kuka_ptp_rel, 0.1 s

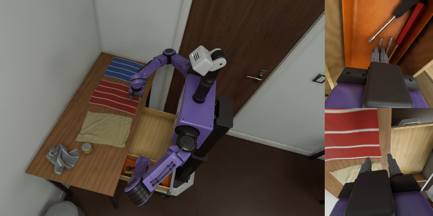R joints 67 50 101 118 38 112 -64, 422 -153 241, 0 -1 -100, -100 -8 0, 48. L joints 89 59 26 124 -129 -48 -70, 251 282 20, 0 0 -100, -12 99 0, 6. Torso joints 830. Base. Camera 215 655 1365, 1 -58 -82, -97 -21 14

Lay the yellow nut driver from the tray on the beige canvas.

L: GRIP(3.3)
